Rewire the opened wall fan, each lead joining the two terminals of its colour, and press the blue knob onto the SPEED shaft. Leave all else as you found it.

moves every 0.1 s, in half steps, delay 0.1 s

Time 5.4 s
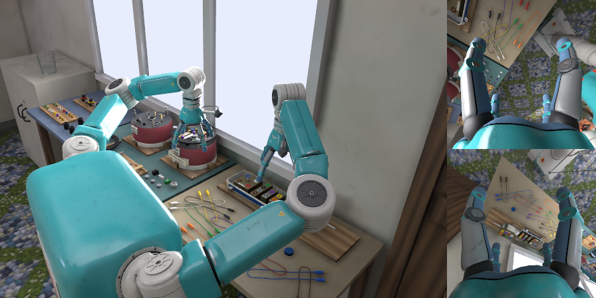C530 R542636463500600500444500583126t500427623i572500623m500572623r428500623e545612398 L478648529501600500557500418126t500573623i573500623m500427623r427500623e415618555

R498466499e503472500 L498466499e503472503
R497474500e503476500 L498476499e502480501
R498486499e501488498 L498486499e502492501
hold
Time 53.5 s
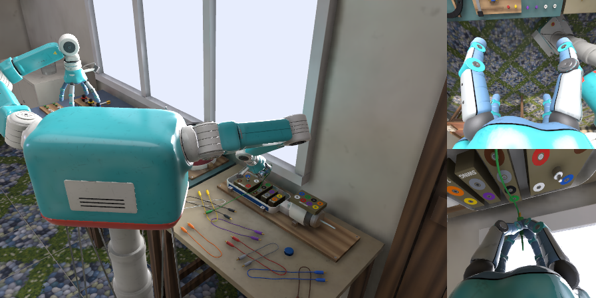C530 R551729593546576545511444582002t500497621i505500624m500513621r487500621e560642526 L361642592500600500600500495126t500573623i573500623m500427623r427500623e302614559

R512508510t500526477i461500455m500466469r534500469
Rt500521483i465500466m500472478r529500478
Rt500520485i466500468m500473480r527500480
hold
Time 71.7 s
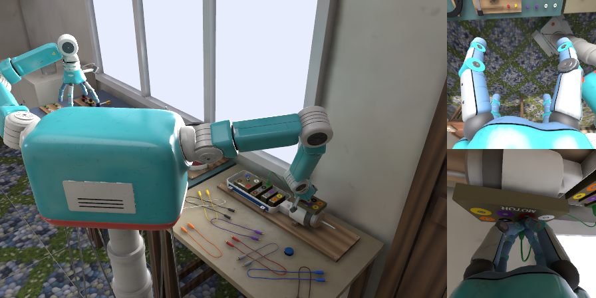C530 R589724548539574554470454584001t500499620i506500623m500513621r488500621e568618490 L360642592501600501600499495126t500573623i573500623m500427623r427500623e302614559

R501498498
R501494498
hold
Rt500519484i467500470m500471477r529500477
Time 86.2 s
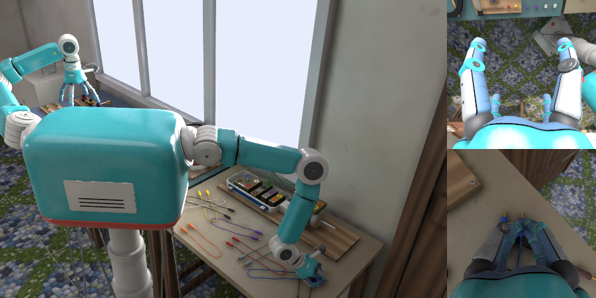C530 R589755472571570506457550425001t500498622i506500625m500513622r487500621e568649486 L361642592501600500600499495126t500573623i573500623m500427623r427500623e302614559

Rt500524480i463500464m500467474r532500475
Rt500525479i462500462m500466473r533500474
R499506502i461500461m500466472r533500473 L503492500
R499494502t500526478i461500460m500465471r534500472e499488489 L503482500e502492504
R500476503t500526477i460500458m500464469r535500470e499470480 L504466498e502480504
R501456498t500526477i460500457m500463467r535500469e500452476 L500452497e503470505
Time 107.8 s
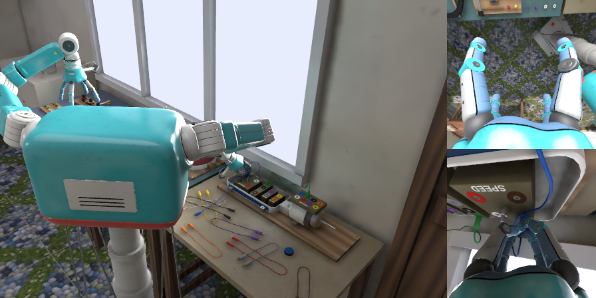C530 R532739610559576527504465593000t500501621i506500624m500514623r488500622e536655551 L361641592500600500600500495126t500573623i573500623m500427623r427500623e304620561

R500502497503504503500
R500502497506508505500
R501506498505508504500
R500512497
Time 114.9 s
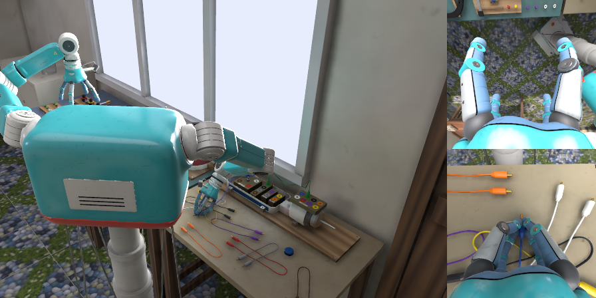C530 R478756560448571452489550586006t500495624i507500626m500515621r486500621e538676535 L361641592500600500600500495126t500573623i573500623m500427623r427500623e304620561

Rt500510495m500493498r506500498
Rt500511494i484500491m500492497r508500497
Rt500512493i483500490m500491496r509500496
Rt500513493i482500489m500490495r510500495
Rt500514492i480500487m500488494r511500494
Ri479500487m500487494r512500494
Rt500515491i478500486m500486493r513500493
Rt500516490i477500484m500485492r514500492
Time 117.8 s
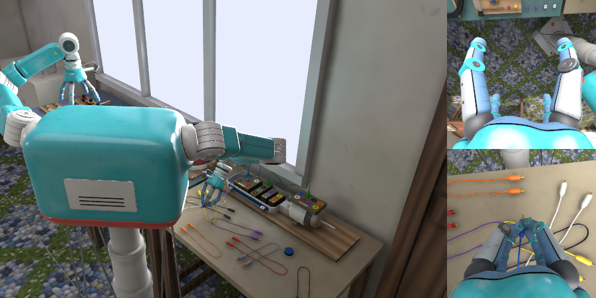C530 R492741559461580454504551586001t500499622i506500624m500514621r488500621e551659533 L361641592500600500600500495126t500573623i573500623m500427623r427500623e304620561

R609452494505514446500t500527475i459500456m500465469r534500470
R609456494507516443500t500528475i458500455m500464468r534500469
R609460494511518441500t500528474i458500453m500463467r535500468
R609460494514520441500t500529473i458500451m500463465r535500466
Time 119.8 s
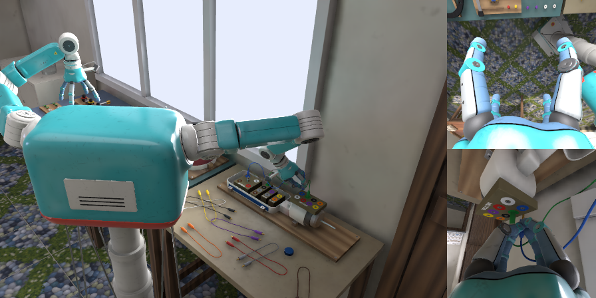C530 R583717555564576494559456568001t500500622i506500624m500514621r488500621e568628508 L361641592500600500600500495126t500573623i573500623m500427623r427500623e304620561

hold
R497504497491492498500
R494508498486486498500
R494510498490488499500
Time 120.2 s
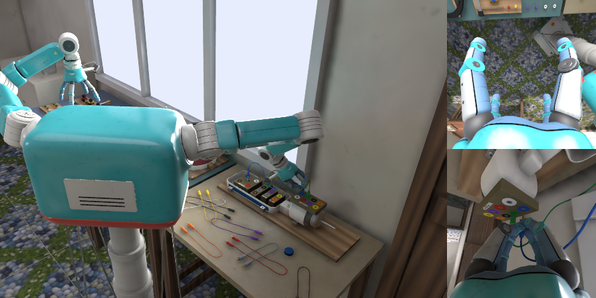C530 R582719555565575493555460573001t500500622i506500624m500514621r488500621e567629509 L361641592500600500600500495126t500573623i573500623m500427623r427500623e304620561

R498508499
R500508497
R500506497
R498508499
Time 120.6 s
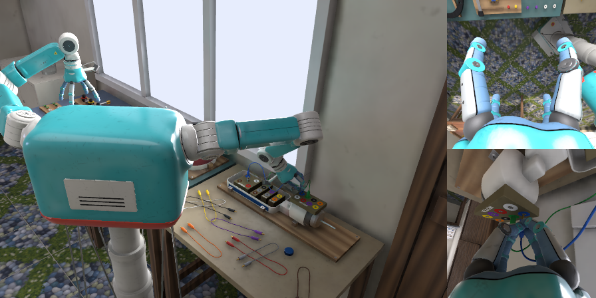C530 R582721554566575493553461575001t500500622i506500624m500514621r488500621e567630510 L361641592500600500600500495126t500573623i573500623m500427623r427500623e304620561

R500508500
Rt500525478i461500460m500467472r531500473
R500504497500500500500t500527475i458500454m500464468r534500468
Rt500529471i457500448m500461463r537500463
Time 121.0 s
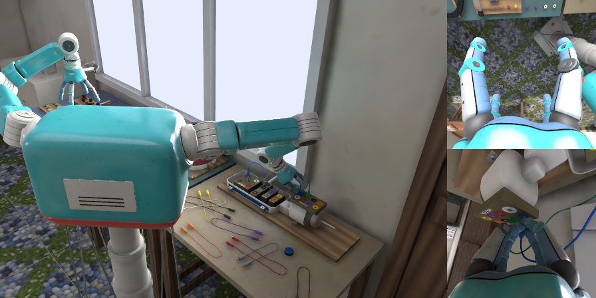C530 R582721555566575494553460575001t500500622i506500624m500514621r488500621e567631510 L361641592500600500600500495126t500573623i573500623m500427623r427500623e304620561

hold
hold
R500502497499500502500
hold
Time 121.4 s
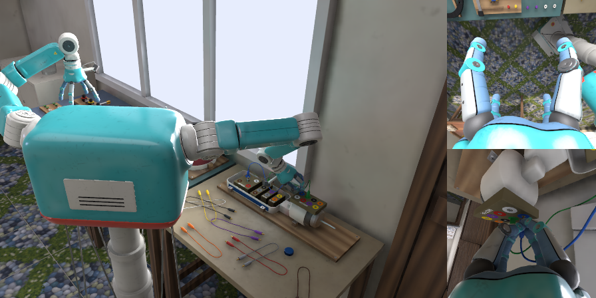C530 R582721555566575493553460575001t500500621i506500624m500514621r488500621e567631510 L361641592500600500600500495126t500573623i573500623m500427623r427500623e304620561

R500506497
R500512497
R500518497
R500520497t500529472
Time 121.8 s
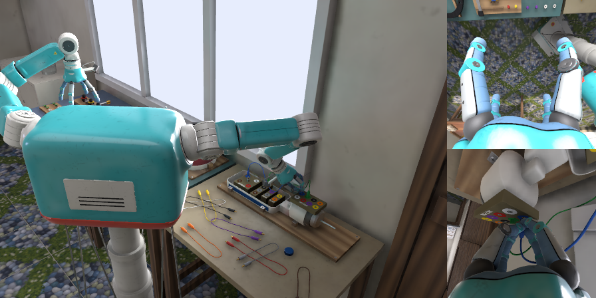C530 R582722555567574493553460575001t500501621i506500624m500515621r488500621e567632511 L361641592501600500600499495126t500573623i573500623m500427623r427500623e304620561

R501524498r536500464
R501526498
R500522497
R500526497
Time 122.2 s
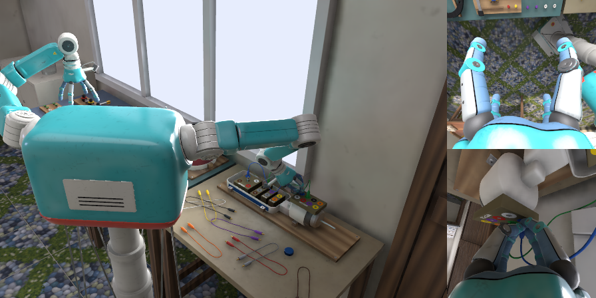C530 R582724555567574493552459575001t500501621i506500624m500515622r488500621e567633512 L360641592501600500600499495126t500573623i573500623m500427623r427500623e304620561

Ri457500449
hold
hold
R501514498
R500504497
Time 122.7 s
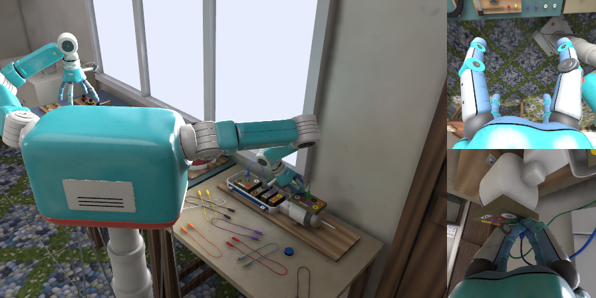C530 R582724555567574493552459575001t500501621i506500624m500515622r489500621e567633512 L360641592501600500600499495126t500573623i573500623m500427623r427500623e304620561

R501498498
R501494498e500488503
hold
Rt500526475i458500454m500462466r534500468
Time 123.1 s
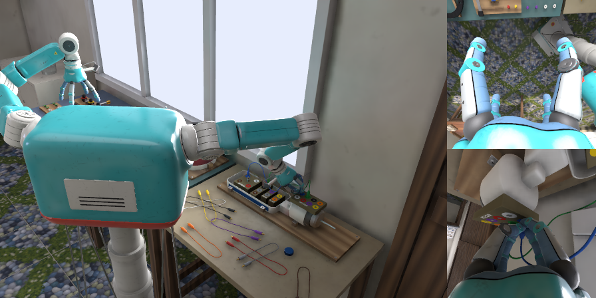C530 R582723555566575493553461575000t500501621i506500624m500515622r489500621e567632512 L361641592500600500600500495126t500573623i573500623m500427623r427500623e304620561

Rt500517485i467500469m500469477r527500479
R501498498t500497497i490500490m500487493r509500494
R501498498500500500500t500482502i510500498m500502500r494500501
Rt500481502i512500499m500504501r492500502
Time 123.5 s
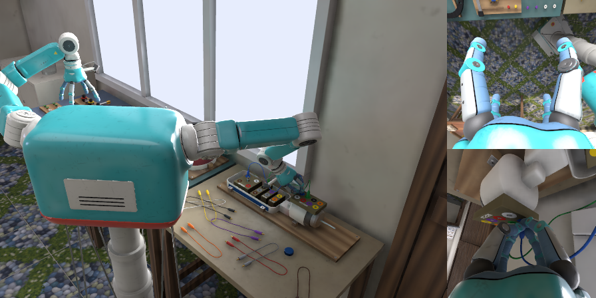C530 R582723555566575493553461575005t500497619i509500623m500516622r488500621e567632512 L361641592500600500600500495126t500573623i573500623m500427623r427500623e304620561

Rt500484504m500504502r491500503
Rr492500503
Ri507500502m500502501r497500501
R496498499t500496502i507500503r501500500
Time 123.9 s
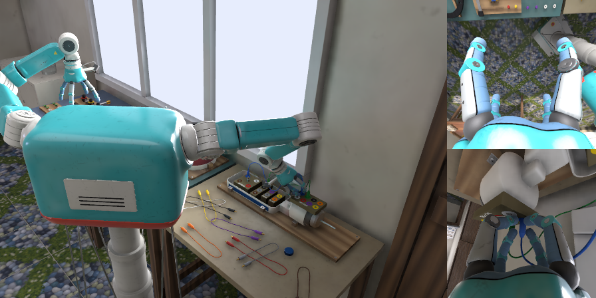C530 R582723555566575493553461575022t500484622i515500621m500520624r479500624e567631512 L361641592500600500600500495126t500573623i573500623m500427623r427500623e304620561

R487490500t500496501i507500502m500499499
R472478502502500501500t500496501i507500502
R442470508503504505500t500499500i503500501
R413470518508508509500t500501500i499500500
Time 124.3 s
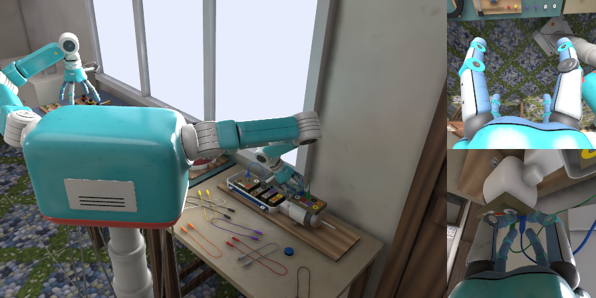C530 R576719555564576493554461574025t500480624i522500624m500519623r481500624e567630512 L361641592500600500600500495126t500573623i573500623m500427623r427500623e304620561

R397486524513514516500i497500500
R393506529516520524500
R393524529518524529500
R394532530518528531500
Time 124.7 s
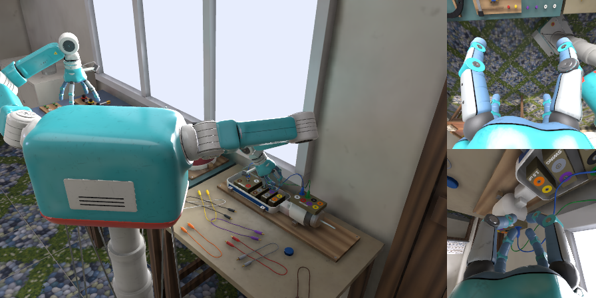C530 R553720562551586495570463561024t500481623i519500624m500519623r481500624e565634518 L361641592500600500600500495126t500573623i573500623m500427623r427500623e304620561

R394536530518532534500e483536535
R396536532518532534500t500502500i498500500m500498501r502500500e481536534
R395536533515532534500t500505498i493500497m500495498r507500497e480540533
R394538530512532535500t500502500i498500500m500498501r502500500e477546530
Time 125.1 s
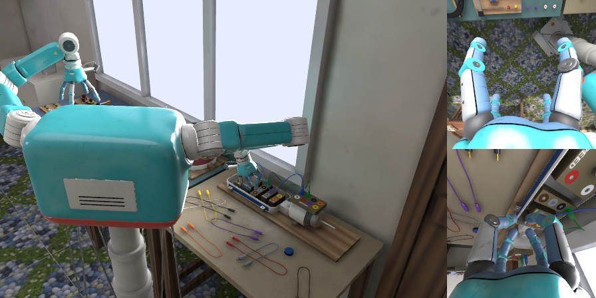C530 R530729569527596497589476539021t500483623i517500623m500517623r483500623e560643526 L361641592500600500600500495126t500573623i573500623m500427623r427500623e304620561

R399542529511532533500m500499500
R404550528508530531500i502500501m500501501r498500501
R419560523505524525500
R440564517504518520500
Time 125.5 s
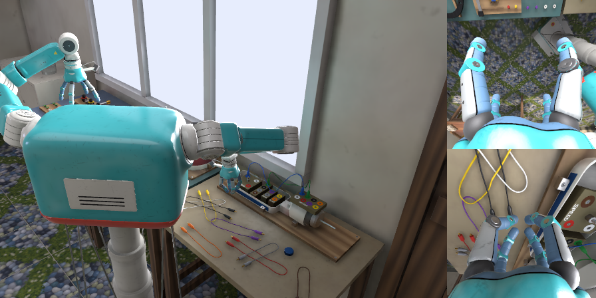C530 R509740575505600499598495517019t500483623i517500623m500516623r484500623e554655531 L361641592500600500600500495126t500573623i573500623m500427623r427500623e304620561

R467554508504510511500
R487538502502504504500
R498518499
hold
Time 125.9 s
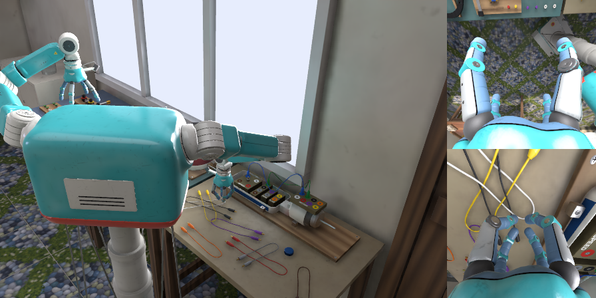C530 R505750576500600500599500512019t500483623i517500623m500516623r483500623e550662532 L361641592500600500600500495126t500573623i573500623m500427623r427500623e304620561

hold
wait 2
R500506500
R502516501
R503528503
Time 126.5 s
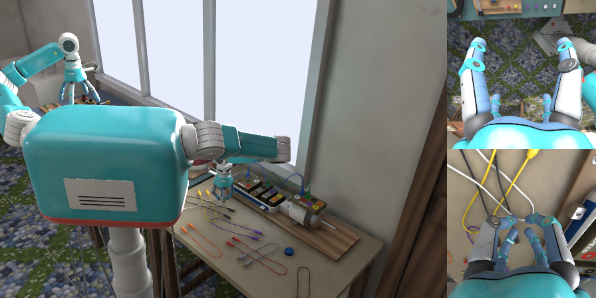C530 R505751577500600500599500513019t500483623i517500623m500516623r483500623e550663532 L361641592500600500600500495126t500573623i573500623m500427623r427500623e304620561

R504532501
R501526498
R498516499
R500506500
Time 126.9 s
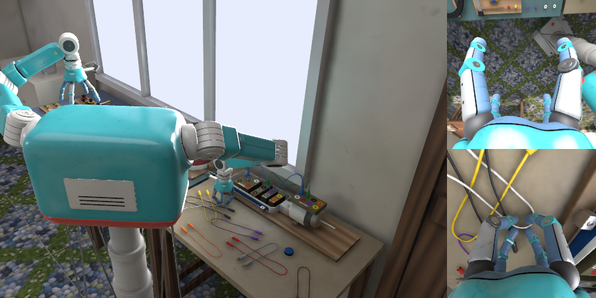C530 R505757577500600500599500513019t500484623i517500623m500516623r483500623e548666532 L361641592500600500600500495126t500573623i573500623m500427623r427500623e304620561

hold
Rt500505500i495500500m500495500r505500500
hold
Rt500505500i495500500
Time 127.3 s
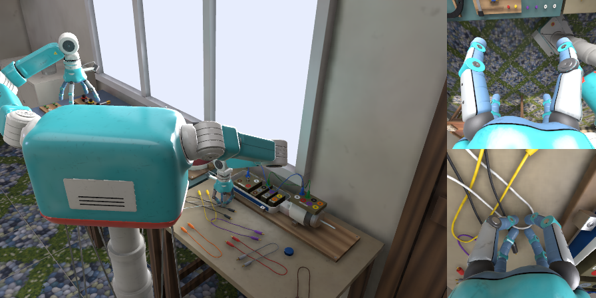C530 R505757577500600500599500513013t500487623i514500623m500514623r486500623e548666532 L361641592500600500600500495126t500573623i573500623m500427623r427500623e304620561

Rt500505500i495500500m500495500r505500500
Rt500505500i495500500m500495500r505500500
Rt500505500i495500500m500495500r505500500
Rt500506500i494500500m500494500r506500500
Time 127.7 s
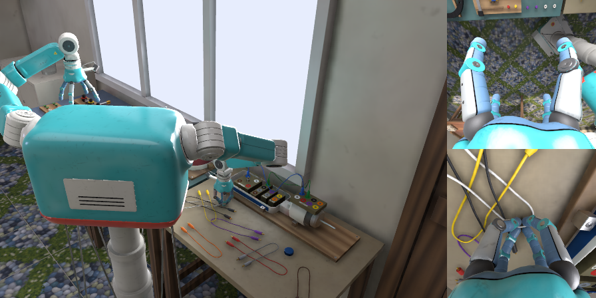C530 R505756577500600500599500513006t500491624i510500624m500511624r489500624e548666532 L361641592500600500600500495126t500573623i573500623m500427623r427500623e304620561

Rt500506499i494500499m500493499r506500499
Rt500507499i492500501m500493499r507500499
Ri491500500m500497498r503500498
Rt500503498i490500499m500497498
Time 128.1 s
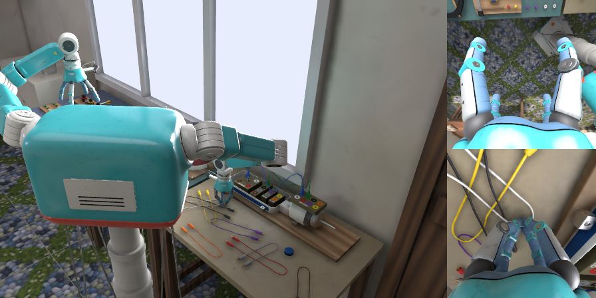C530 R505756578500600501599500513003t500493626i505500626m500510626r489500625e548666532 L361641592500600500600500495126t500573623i573500623m500427623r427500623e304620561

Rt500518489i476500485m500476485r525500485
Rt500530476i461500464m500460466r539500466
Rt500537465i455500443m500453447r546500449
hold
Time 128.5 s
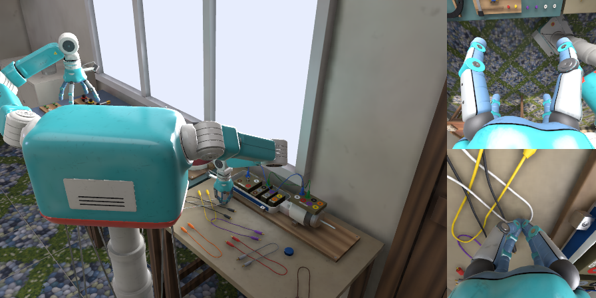C530 R505756578500600501599500513001t500495624i504500626m500510625r494500623e548666532 L361641592500600500600500495126t500573623i573500623m500427623r427500623e304620561

Rt500535467i455500444r542500452
Ri455500445m500454448r539500454
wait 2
R505500494e502494504
R510488495497498500500
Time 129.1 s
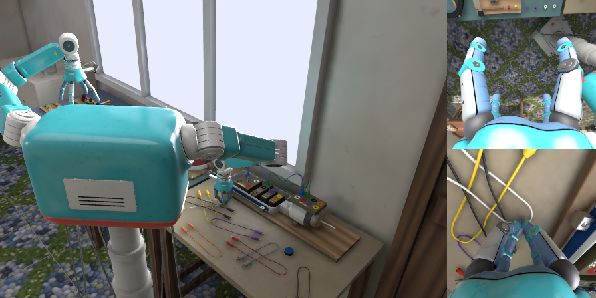C530 R505756578500600501599500513001t500495624i503500626m500509625r496500622e548665533 L361641592500600500600500495126t500573623i573500623m500427623r427500623e304620561

R519464503497492500500
R523440510497484503500
R526420509498472506500
R526412509498464506500
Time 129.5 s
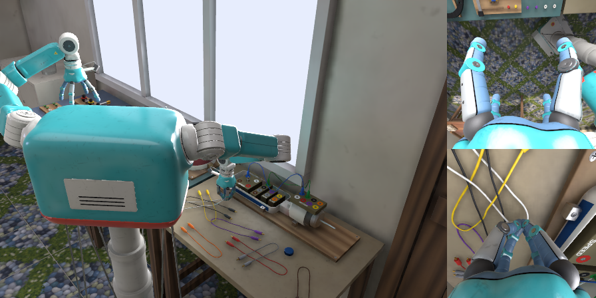C530 R509748579499600499598502521001t500495624i503500626m500509625r496500622e553657532 L361641592500600500600500495126t500573623i573500623m500427623r427500623e304620561

R525406508499458507500
R522406506498452509500
R514404502499450510500
R508402499499448510500
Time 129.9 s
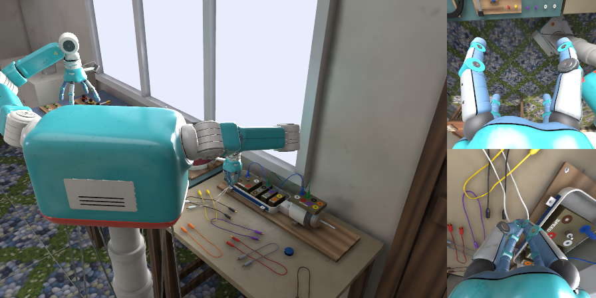C530 R514728581494600496586507551000t500494624i503500626m500508624r497500622e558645529 L361641592500600500600500495126t500573623i573500623m500427623r427500623e304620561

R503404497499448510500r539500455e515444489
R498404496501448511500m500456450e511448491
R494404495501450511500e509454489
R492404493501452511500e507456492
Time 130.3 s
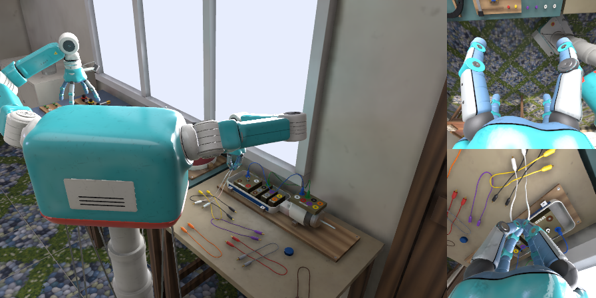C530 R514708580488599493560513579000t500494624i503500626m500508624r497500622e561633527 L361641592500600500600500495126t500573623i573500623m500427623r427500623e304620561

R491406492502456510500
R491410492502462510500
R491422492502472507500
R492438493502480504500
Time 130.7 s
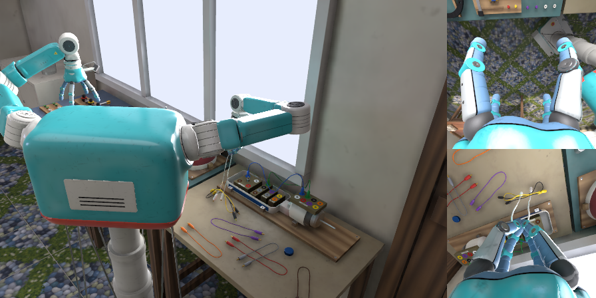C530 R512689579483598490532515593000t500494624i503500626m500508624r497500622e562626525 L361641592500600500600500495126t500573623i573500623m500427623r427500623e304620562

R494458495500490503500
R497472497
R500486497
hold
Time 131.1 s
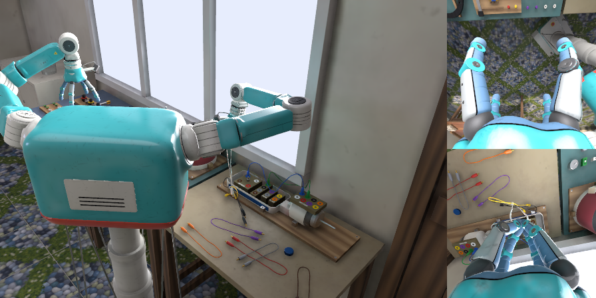C530 R511681578482598490526515595000t500494624i503500626m500508624r497500622e562623524 L361641592500600500600500495126t500573623i573500623m500427623r427500623e304620562

hold
hold
hold
hold
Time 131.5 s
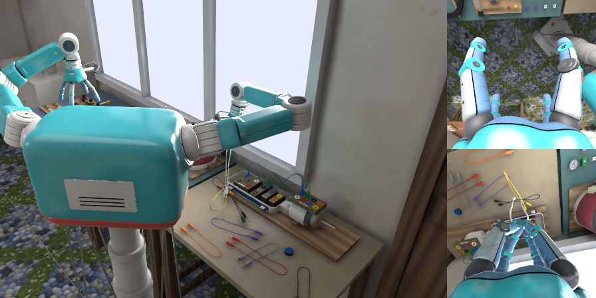C530 R511681578482598490526515595000t500494624i503500626m500508624r497500622e562623524 L361641592500600500600500495126t500573623i573500623m500427623r427500623e304620562

hold
hold
hold
hold
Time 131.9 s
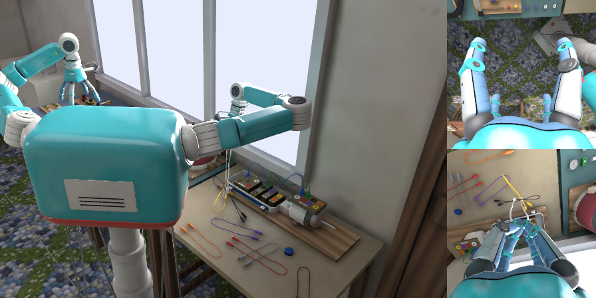C530 R511681578482598489526515595000t500494624i503500626m500508624r497500622e562623524 L361641592500600500600500495126t500573623i573500623m500427623r427500623e304620562

hold
hold
hold
hold
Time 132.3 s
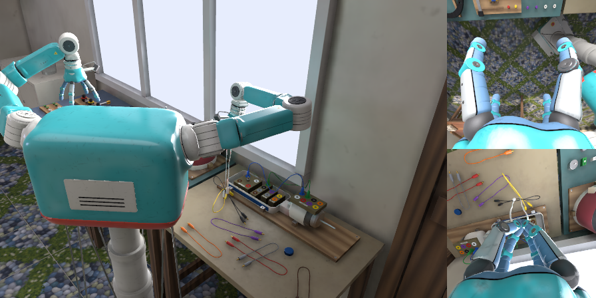C530 R511681578482598489526515595000t500494624i503500626m500508624r497500622e562623524 L361641592500600500600500495126t500573623i573500623m500427623r427500623e304620562

hold
hold
hold
hold
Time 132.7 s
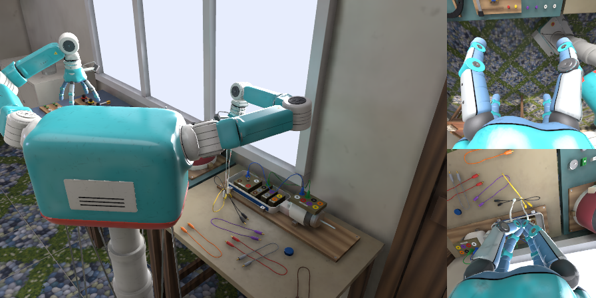C530 R511681578482598489526515595000t500494624i503500626m500508624r497500622e562623524 L361641592500600500600500495126t500573623i573500623m500427623r427500623e304620562

hold
hold
hold
hold
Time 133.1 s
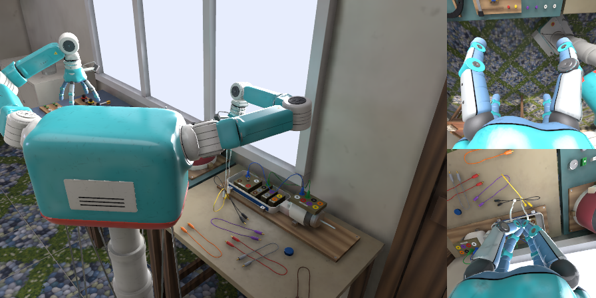C530 R511681578482598489526515595000t500494624i503500626m500508624r497500622e562623524 L361641592500600500600500495126t500573623i573500623m500427623r427500623e304620562

hold
hold
hold
hold
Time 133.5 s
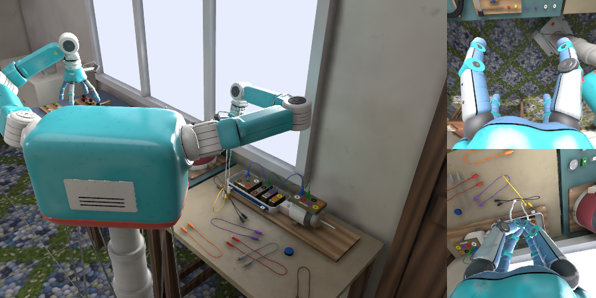C530 R511681578482598489526515595000t500494624i503500626m500508624r497500622e562623524 L361641592500600500600500495126t500573623i573500623m500427623r427500623e304620562

hold
hold
hold
hold
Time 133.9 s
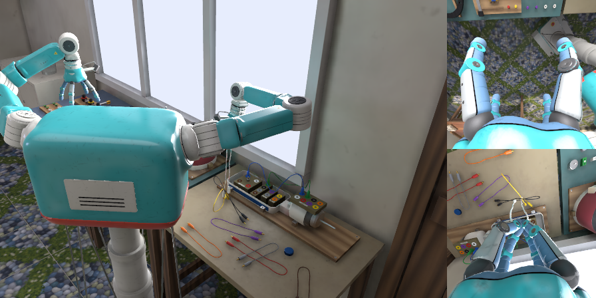C530 R511681578482598489526515595000t500494624i503500626m500508624r497500622e562623524 L361641592500600500600500495126t500573623i573500623m500427623r427500623e304620562

hold
hold
hold
hold
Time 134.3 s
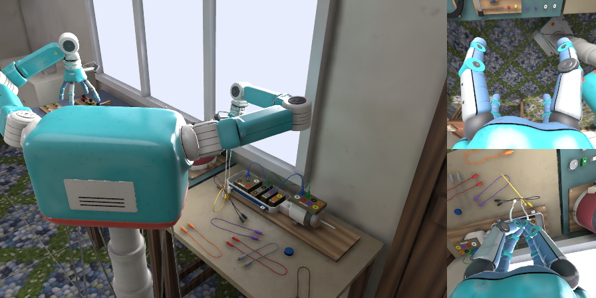C530 R511681578482598489526515595000t500494624i503500626m500508624r497500622e562623524 L361641592500600500600500495126t500573623i573500623m500427623r427500623e304620562

hold
hold
hold
hold
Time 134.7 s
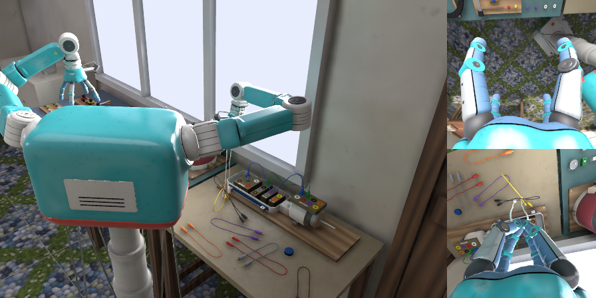C530 R511681578482598489526515595000t500494624i503500626m500508624r497500622e562623524 L361641592500600500600500495126t500573623i573500623m500427623r427500623e304620562

hold
R492496493500498500500
R482496484499496502500
R468496473495494506500
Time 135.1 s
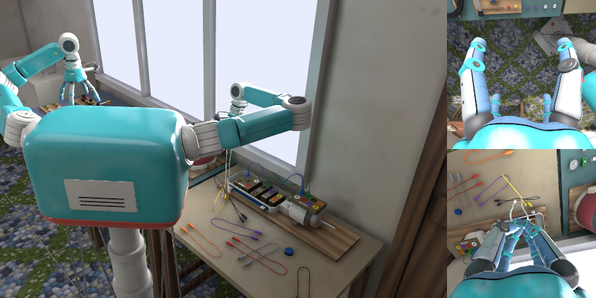C530 R510681577482598489525515596000t500494624i503500626m500508624r497500622e562623525 L361641592500600500600500495126t500573623i573500623m500427623r427500623e304620562

R458496463494492510500
R452496458492490512500
R447496454491488513500
R447496454491488513500
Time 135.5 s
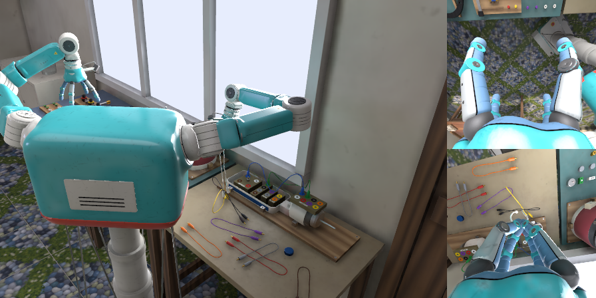C530 R501680570476596483518522596000t500494624i503500626m500508624r497500622e562625525 L361641592500600500600500495126t500573623i573500623m500427623r427500623e304620562

R449496455491488513500
R453496457492490512500
R460496463494492510500
R471496475496494507500
